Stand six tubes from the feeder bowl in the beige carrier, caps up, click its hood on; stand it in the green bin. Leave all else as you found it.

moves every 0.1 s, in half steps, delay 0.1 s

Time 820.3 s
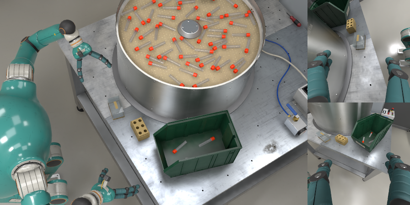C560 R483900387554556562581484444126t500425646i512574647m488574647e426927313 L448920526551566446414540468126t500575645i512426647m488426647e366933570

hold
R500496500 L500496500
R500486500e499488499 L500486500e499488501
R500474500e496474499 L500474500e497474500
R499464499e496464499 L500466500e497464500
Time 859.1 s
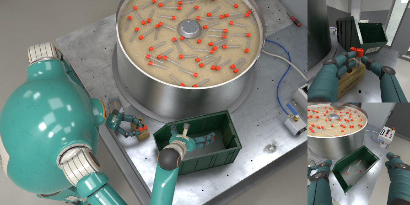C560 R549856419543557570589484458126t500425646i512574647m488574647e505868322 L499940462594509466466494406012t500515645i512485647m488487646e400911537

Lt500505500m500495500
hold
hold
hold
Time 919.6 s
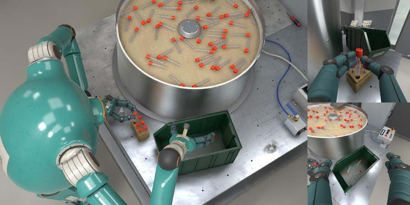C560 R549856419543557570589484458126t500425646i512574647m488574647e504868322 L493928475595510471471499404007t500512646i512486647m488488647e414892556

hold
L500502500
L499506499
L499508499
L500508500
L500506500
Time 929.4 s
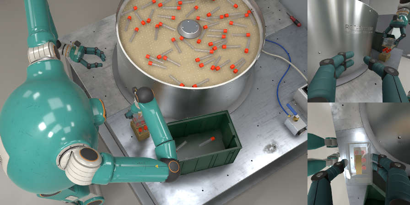C560 R501921469491598519590500543050t500466645i512534646m488533646e526877387 L454919541595509472472497404022t500520646i512481647m488481647e388841569

R507522495
R500512500
hold
hold
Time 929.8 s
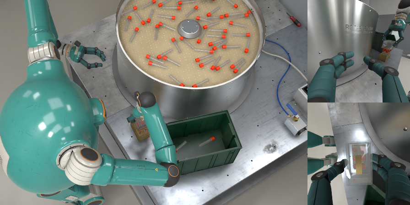C560 R502924468491598519590500543050t500466645i512534646m488533646e526878386 L454919541595509472472497404022t500520646i512481647m488481647e388841569

hold
R501502499
R503506497500498500500
R503508497
R501510499
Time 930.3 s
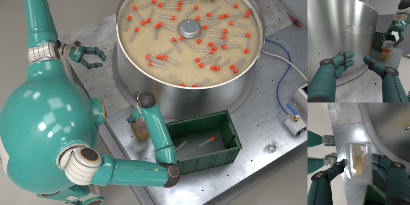C560 R502925468491598519590500544050t500466645i512534646m488533646e526878385 L454919541595509472472497404022t500520646i512481647m488481647e388841569

R500510500
R500512500
R500512500
R499512499
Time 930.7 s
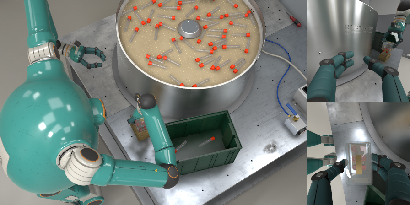C560 R502927468491598519590500544050t500466645i512534646m488533646e525879385 L454919541595509472472497404022t500520646i512481647m488481647e388841569

R500510500
R500510500
R500512500
R500512500
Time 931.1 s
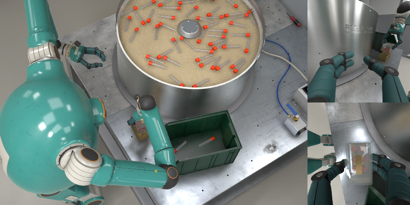C560 R502930468491598519590500544050t500466645i512534646m488533646e525881385 L454919541595509472472497404022t500520646i512481647m488481647e388841569

R499510501
R499510501
R500512500
R501512499
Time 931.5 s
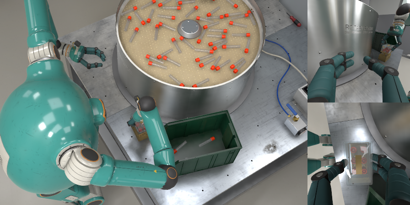C560 R502932468491598519590500544050t500466645i512534646m488533646e524882384 L454919541595509472472497404022t500520646i512481647m488481647e388841569

R500510500
R500510500
R500512500
R500512500
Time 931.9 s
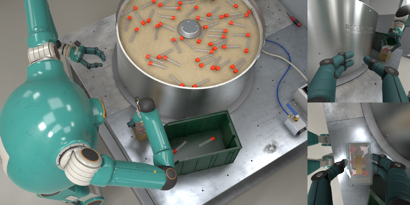C560 R502935468491598519590500544050t500466645i512534646m488533646e524883384 L454919541595509472472497404022t500520646i512481647m488481647e388841569

R500510500
R500510500
R500510500
R500510500
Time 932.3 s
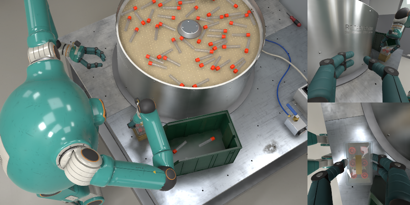C560 R502937468491598519590500544050t500466645i512534646m488533646e523884384 L454919541595509472472497404022t500520646i512481647m488481647e388841569

R500508500
R499508499
R499510499
R500514500
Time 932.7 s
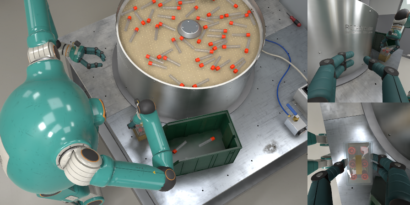C560 R502938468491598519590499544050t500466645i512534646m488533646e523884384 L454919541595509472472497404022t500520646i512481647m488481647e388841569

R500516500
R499518499
R499520499
R499524499499500501500
R500500500500500500500
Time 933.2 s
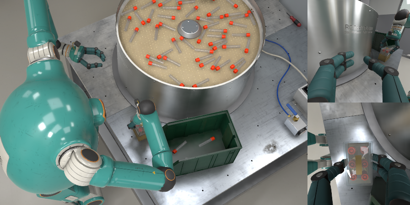C560 R502938468491598519590499544050t500466645i512533646m488533646e523884384 L454919540595509472472497404022t500520646i512481647m488481647e388841569

R500500500499500501500
hold
hold
L500500500
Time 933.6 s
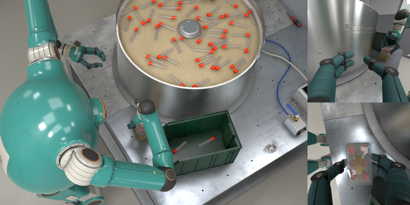C560 R502938468491598519590500544050t500466645i512533646m488533646e523884384 L454919541595509472472497404022t500520646i512481647m488481647e388841569

hold
R500502500
R500496500
R500490500
R500476500
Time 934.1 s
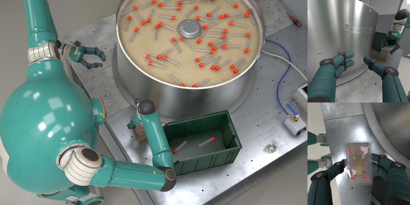C560 R502938468491598519590500544050t500466645i512533646m488533646e523884384 L454919541595509472472497404022t500520646i512481647m488481647e388841569

R500462500500504500500
R504442501500512500500
R508424500499520501500
R516408501499526501500
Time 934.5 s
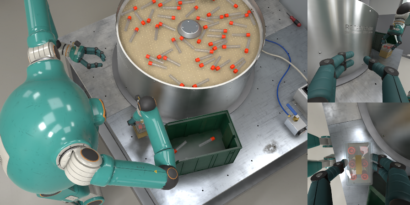C560 R503925468492598520593500537050t500466645i512533646m488533646e526878385 L454919541596509472472497404022t500520646i512481647m488481647e388841569

R523400502500532500500
R533398503500538500500
R541402499500540500500e515456511
R554410497499544501500e514454505
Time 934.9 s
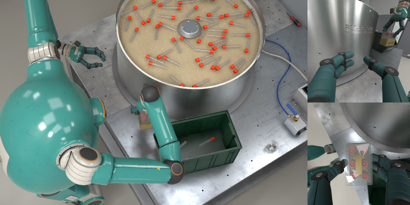C560 R510904468498598521599500510050t500466645i512533646m488533646e530869386 L454919541596509472472497404022t500520646i512481647m488481647e388841569

R566420495499548501500e521432495
R580434489499550499500e519432485
R590450484499550499500e510452480
R595464478500548500500
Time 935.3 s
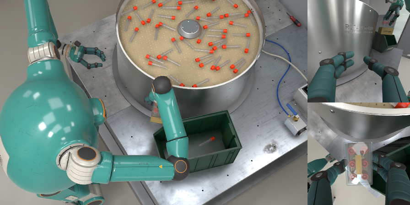C560 R524891466504598520598500478050t500466645i512533646m488533646e533858385 L454919541596509472472497404022t500520646i512481647m488481647e388841569

R599474474500546500500
R600484470500542500500
R602486468501540499500
R602488465500538497500
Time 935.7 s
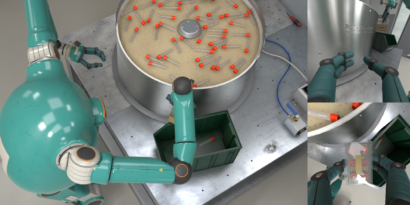C560 R549885459511598518583501444050t500466645i512533646m488533646e534852379 L454919541595509472472497404022t500520646i512481647m488481647e388841569

R600492464499536499500
R600494461500536500500
R599496460500536500500
R593500460500538497500
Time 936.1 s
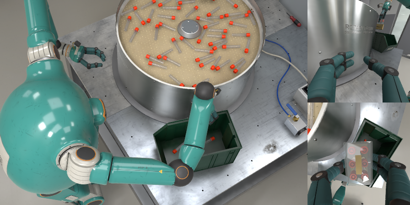C560 R568884452514598514567501426050t500466645i512533646m488533646e534849377 L454919541595509472472497404022t500520646i512481647m488481647e388841569

R585508463500538497500
R562512473500532500500
R539512484500524500500
R517508494500514497500
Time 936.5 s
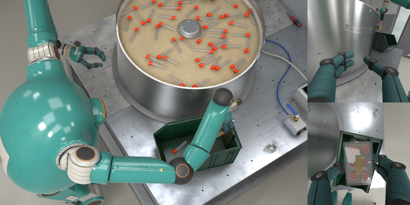C560 R585887444517598510544501410050t500466645i512533646m488533646e534848378 L454919541595509472472497404022t500520646i512481647m488481647e388841569

hold
hold
hold
hold
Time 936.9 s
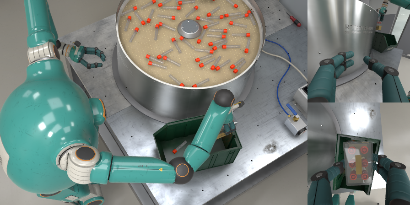C560 R585887444519598509542501409050t500466645i512533646m488533646e534848378 L454919541595509472472497404022t500520646i512481647m488481647e388841569

R499508501500498500500
R496518504500496500500
R495530506500494500500
R497538506
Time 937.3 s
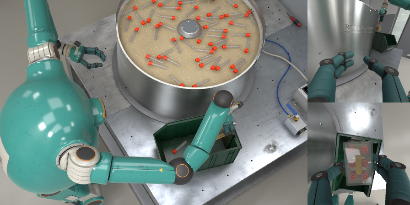C560 R585891445519598510545501411050t500466645i512533646m488533646e534850378 L454919541595509472472497404022t500520646i512481647m488481647e388841569

R499544501500498500500
R499546501
R499548501
R500554500
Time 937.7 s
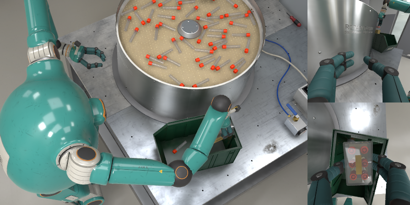C560 R585902445518598510546500411050t500466645i512533646m488533646e533855378 L454919541595509472472497404022t500520646i512481647m488481647e388841569

R500556500
R500558500
R500558500e493534502
R499558499
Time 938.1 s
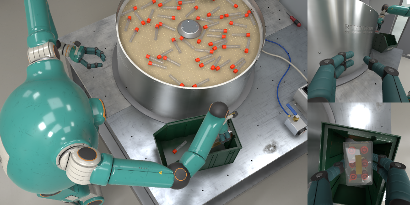C560 R585914445518598510545500411050t500466645i512533646m488533646e532861378 L454919541595509472472497404022t500520646i512481647m488481647e388841569

R499554499
R500548500
R499546501
R500538500
